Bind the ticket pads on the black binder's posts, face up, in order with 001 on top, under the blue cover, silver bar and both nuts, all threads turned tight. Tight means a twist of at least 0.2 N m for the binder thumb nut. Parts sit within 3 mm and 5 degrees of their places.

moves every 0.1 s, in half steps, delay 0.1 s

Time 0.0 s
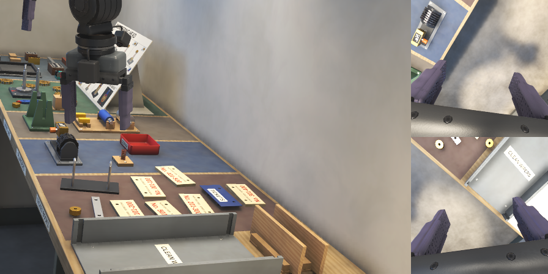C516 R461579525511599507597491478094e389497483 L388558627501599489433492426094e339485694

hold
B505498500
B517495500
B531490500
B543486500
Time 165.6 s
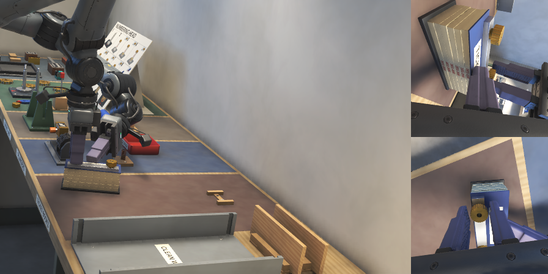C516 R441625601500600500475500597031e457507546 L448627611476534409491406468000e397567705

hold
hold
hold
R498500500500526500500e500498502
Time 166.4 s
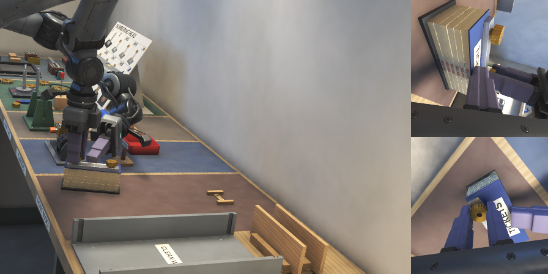C516 R441625601500600500530500596023e458509545 L448627611476534409491406468000e397567705

R498500500500608500500
R498500500500608500500e506514494
R498502500500608500500
R498502502500610500500
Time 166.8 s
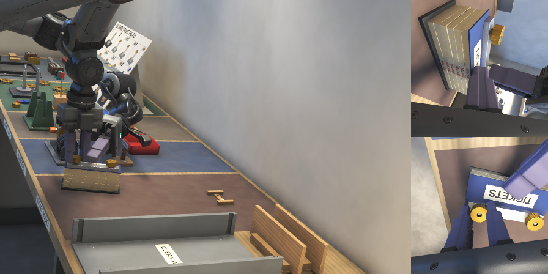C516 R440625600500600500590500543023e460512543 L448627611476533409491406468000e397567705

R500500502500610500500e506514494
R500500502500608500500
R500500502500608500500
R500502502500608500500e506512494
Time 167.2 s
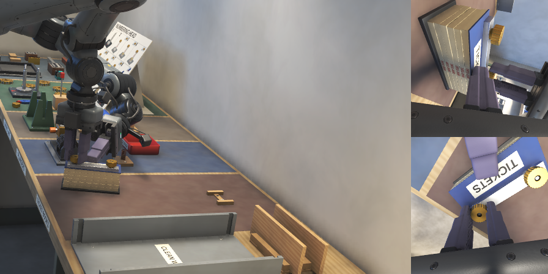C516 R440625600500600499592500461023e461516542 L448627611476534409491406468000e397567705

R500502502500608500500
R500502500500608498500
R500500500500610498500e504514496
R500500500500610500500
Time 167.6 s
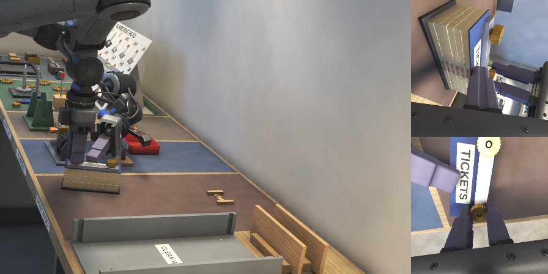C516 R440625601500600500523500403023e463520540 L448627611476534409491406468000e397567705

R502502500500608500500
R502502500500608500500e504512498
R502502500498608500500
R500502500498608500500
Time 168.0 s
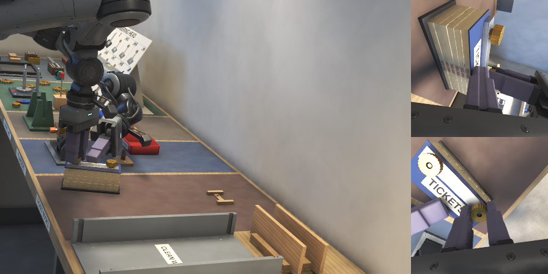C516 R440625601500600500453500412023e464522539 L448627611476534409491406468000e397567705

R500500498500608500500e502512496
R500500498500608500500
R500500498498608500500
R500502498498608500500e504512496
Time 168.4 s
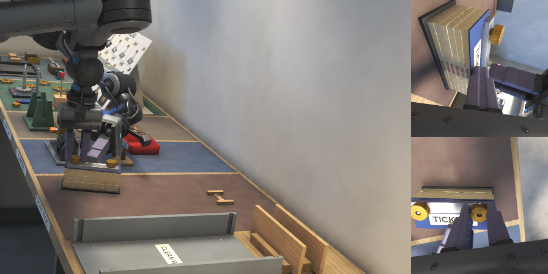C516 R440625601500600500401500486023e465527538 L448627611476533409491406468000e397567705

R500502498500608500500
R500502498500596500500
R500500498498574500500e502504500
R498500498498548500500
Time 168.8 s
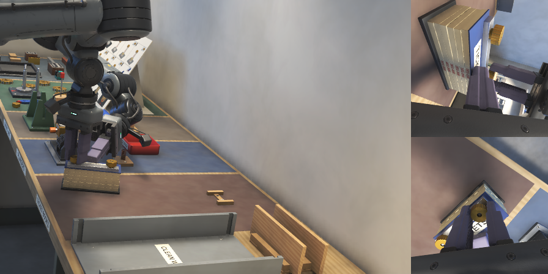C516 R441625601500600500413500549023e465529537 L448627611476533409491406468000e397567705

R498500498500520500500
R498500498500504500500
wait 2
R498500498500500500510
R498500498500500500508
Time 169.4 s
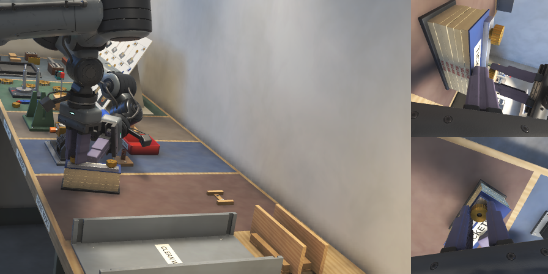C516 R441625601500600500421500561023e465529537 L448627611476533409491406468000e397567705

hold
hold
R500500500500474500500
R500500502500430500500
